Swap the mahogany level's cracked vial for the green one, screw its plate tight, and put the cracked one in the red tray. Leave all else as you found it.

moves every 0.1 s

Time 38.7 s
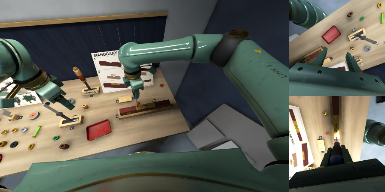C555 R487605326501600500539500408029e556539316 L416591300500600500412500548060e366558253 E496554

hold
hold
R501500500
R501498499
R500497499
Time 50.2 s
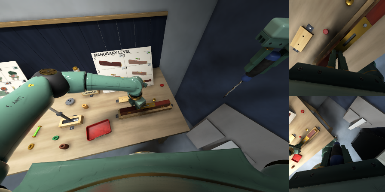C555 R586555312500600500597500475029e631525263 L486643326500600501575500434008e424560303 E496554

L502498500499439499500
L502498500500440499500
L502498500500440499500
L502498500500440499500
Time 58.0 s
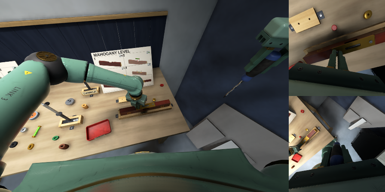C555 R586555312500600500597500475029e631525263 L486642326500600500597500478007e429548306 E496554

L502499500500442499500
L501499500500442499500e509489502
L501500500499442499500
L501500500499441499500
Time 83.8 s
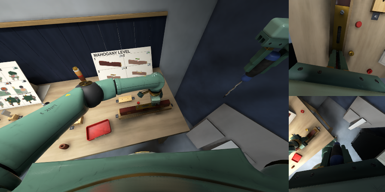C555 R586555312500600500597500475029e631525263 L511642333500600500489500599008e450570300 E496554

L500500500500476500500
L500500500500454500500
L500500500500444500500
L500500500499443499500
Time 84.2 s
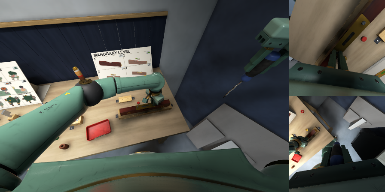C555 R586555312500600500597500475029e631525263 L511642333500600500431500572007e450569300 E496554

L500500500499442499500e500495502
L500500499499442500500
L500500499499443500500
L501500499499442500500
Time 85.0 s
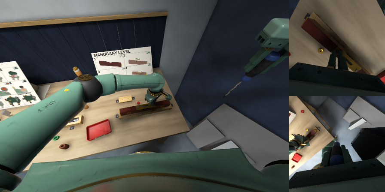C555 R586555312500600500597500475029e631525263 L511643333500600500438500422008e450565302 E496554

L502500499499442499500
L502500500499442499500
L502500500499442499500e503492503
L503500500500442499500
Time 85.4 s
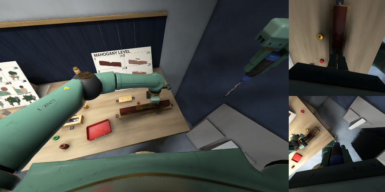C555 R586555312500600500597500475029e631525263 L511642333500600500518500402008e451563302 E496554

L502500500500442499500
L502500501500442499500
L502500501499442499500
L502500501499442499500
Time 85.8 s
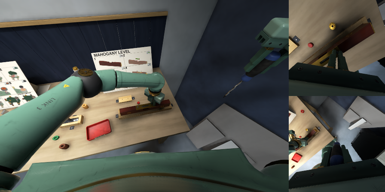C555 R586555312500600500597500475029e631525263 L511642333500600500586500449008e451560303 E496554

L502500501500442499500e504491502
L502500501500442499500
L502500501500442499500
L501500500500443499500
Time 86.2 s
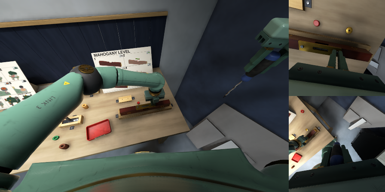C555 R586555312500600500597500475029e631525263 L511642333500600500598500521008e453557304 E496554

L501500500500442499500
L501500500499442500500e505490500
L501500500499442500500
L501500500500446500500
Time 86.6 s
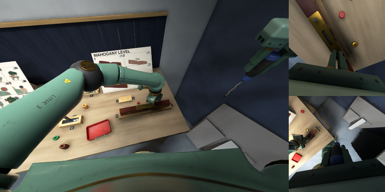C555 R586555312500600500597500475029e631525263 L511642333500600500540500592007e455553304 E496554

L501500500500466499500
L501500500500487499500
hold
hold
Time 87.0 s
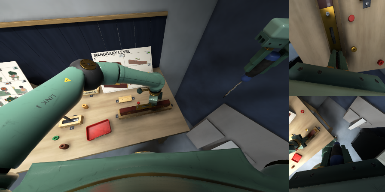C555 R586555312500600500597500475029e631525263 L511642333500600500520500598007e455552304 E496554

L501500500501524500510
L501500500501547500500e498506500
L501500500501558500500
L500500500501558500500
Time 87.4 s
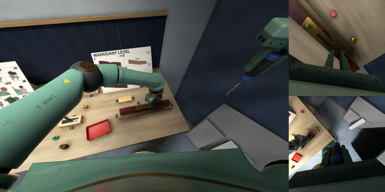C555 R586555312500600500597500475029e631525263 L511642333500600500568499574017e454554304 E496554

L499500500500558500500
L499499500500558500500
L499499500501558500500e498506500
L500500499501558500500
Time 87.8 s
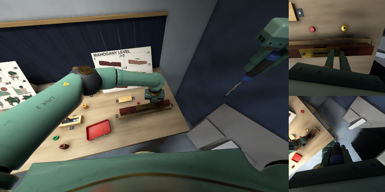C555 R586555312500600500597500475029e631525263 L511642333501600500599499486017e452558303 E496554

L500500500501558500500
L500500500501558500500
L500500500501557501500
L500500499501557501500e499504498
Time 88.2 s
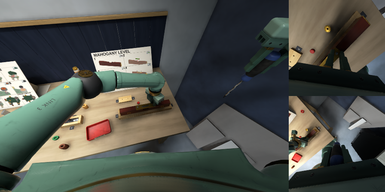C555 R586555312500600500597500475029e631525263 L511642333501600500564500423017e451561303 E496554

L500500499501558500500
L499500499501559500500
L499500500501558500500
L500500500501558500500
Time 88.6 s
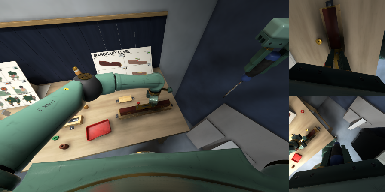C555 R586555312500600500597500475029e631525263 L511642333501600500473500404017e450564302 E496554

L500499500501558500500e500503499
L500499500501558501500
L500500500501557500500
L500500499501557500500
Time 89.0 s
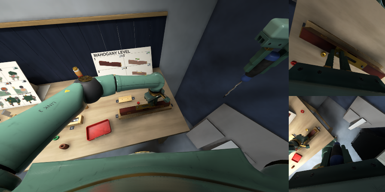C555 R586555312500600500597500475029e631525263 L511643333501600500410501456017e450566301 E496554

L499499500501558500500
L500500499501558500500
L500500499501558500500e500502500
L500500500501558500500
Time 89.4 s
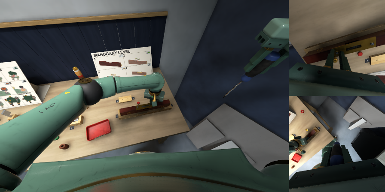C555 R586555312500600500597500475029e631525263 L511642333501600500408500540017e449568301 E496554

L500499500501558500500
L500500499501558500500
L500500499501558500500
L499500500501554500483
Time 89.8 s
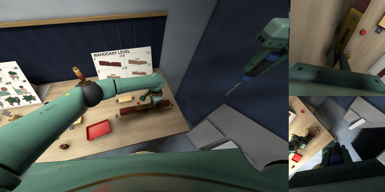C555 R586555312500600500597500475029e631525263 L511643333501600500469500595017e449570300 E496554

L499499500500534500500
L500500500500513500500
L500500500
L500500500500496500500
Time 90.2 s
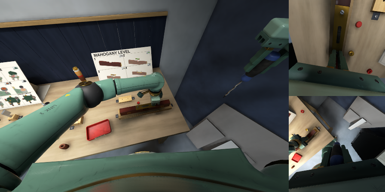C555 R586555312500600500597500475029e631525263 L511643333501600500489500599008e449571300 E496554

L500500500500476500500e501495502
L500500500500455500500
L500500500499444500500
L500500500499442500500
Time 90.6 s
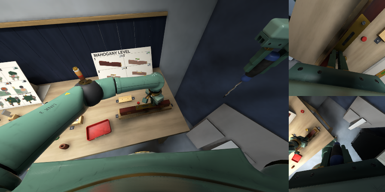C555 R586555312500600500597500475029e631525263 L511643333500600500431500572008e450569300 E496554

L500500499499442500500
L500500499500442500500e500494503
L501499499499442500500
L501500499499443500500
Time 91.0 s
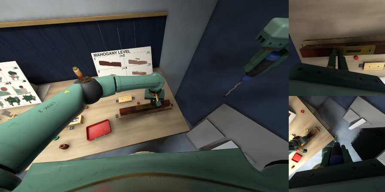C555 R586555312500600500597500475029e631525263 L511642333500600500400500495008e450567301 E496554

L501499499499443500500
L501500499500442499500
L501499499500442499500e501494503
L502499499499442499500
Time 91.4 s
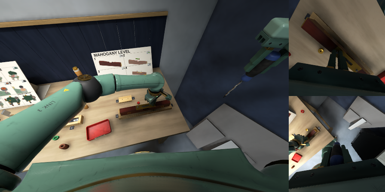C555 R586555312500600500597500475029e631525263 L511642333500600501429501429008e450565302 E496554

L502500499499442499500
L502500500499442499500
L502499500499442499500e503493502
L502499500499442499500
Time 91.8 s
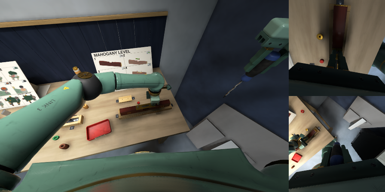C555 R586555312500600500597500475029e631525263 L511642333500600500518500402008e450563302 E496554

L502500500499442499500
L502500500500443500500
L502500501500443500500
L502499501500442499500e503491502
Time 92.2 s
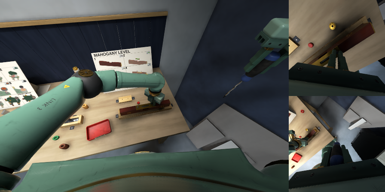C555 R586555312500600500597500475029e631525263 L511642333499600500580500439008e451561303 E496554

L502500501500442499500
L502500501500442499500
L502500501500442499500
L502500501500442499500e502491501
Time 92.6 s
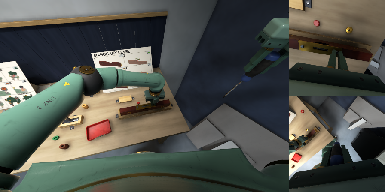C555 R586555312500600500597500475029e631525263 L511642333500600500595500530008e453558303 E496554

L501500501500442499500
L501500501500442499500
L501500501500442499500
L501500501500446499500e506490501
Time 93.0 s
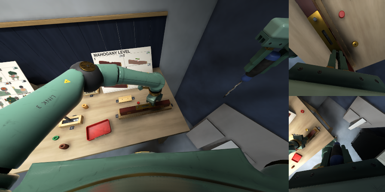C555 R586555312500600500597500475029e631525263 L511642333500600500540500592008e454554304 E496554

L501500501500466500500
L500500500500488500500
hold
hold
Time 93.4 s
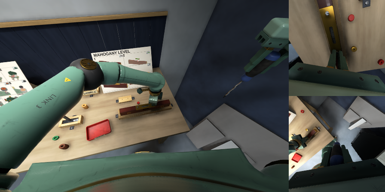C555 R586555312500600500597500475029e631525263 L511642333500600500521500598008e455552304 E496554

L500500500500524500510
L500500500501547500509
L500500500501557500500
L500500500501558500500
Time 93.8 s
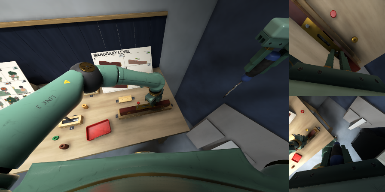C555 R586555312500600500597500475029e631525263 L511642333500600500576500565017e453555304 E496554

L500499500501558500500
L499500500500558500500e498506499
L499500500500557500500
L500500500501557500500
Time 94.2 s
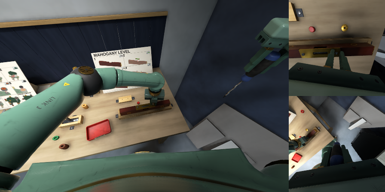C555 R586555312500600500597500475029e631525263 L511642333501600500599499486017e452558303 E496554

L500499500501558500500
L500499499501558500500
L500500499501559500500
L500500500501558500500e500504499
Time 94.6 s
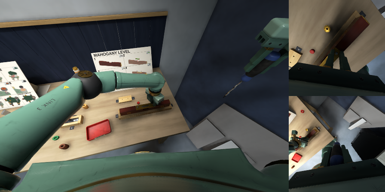C555 R586555312500600500597500475029e631525263 L511642333501600500554499416017e451562303 E496554

L499500500501557501500
L500499500501557500500
L500500499501558500500
L499500500501558500500
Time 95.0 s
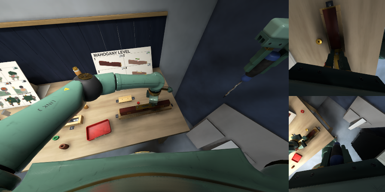C555 R586555312500600500597500475029e631525263 L511642333501600500473500404017e450564302 E496554

L499500500501559500500
L500500500501558500500e500503499
L500500499501558500500
L500499499501557500500
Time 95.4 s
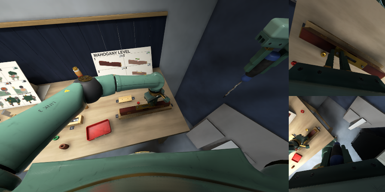C555 R586555312500600500597500475029e631525263 L511643333501600500410500457017e450566301 E496554

L500500499501557500500
L500500500501558500500
L500500500501558500500e500502499
L500500500501558500500
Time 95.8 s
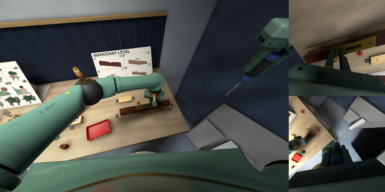C555 R586555312500600500597500475029e631525263 L511643333500600500404500530017e450568300 E496554

L500499500501558500500
L500499499501558500500
L500500499501558500500
L500500500501554500483
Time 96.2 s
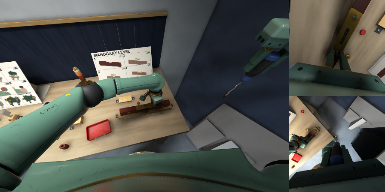C555 R586555312500600500597500475029e631525263 L511643333500600500469500595017e450570300 E496554

L499499500500534500500
hold
hold
L500500500500496500500
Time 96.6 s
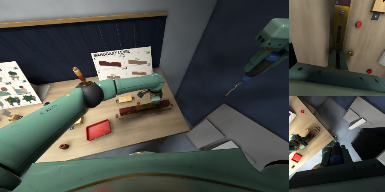C555 R586555312500600500597500475029e631525263 L511643333501600500488500599008e449571299 E496554

L500500500500476500500e500496502
L500499500500455500500
L500499500499445500500
L500499499499442500500
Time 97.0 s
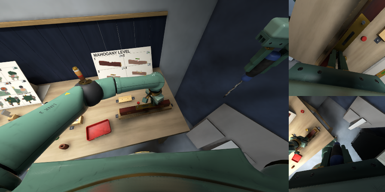C555 R586555312500600500597500475029e631525263 L511642333500600500431500572008e450569300 E496554

L500499499500442500500
L500499499500443500500e500494502
L500499499499442499500
L501500499499442499500
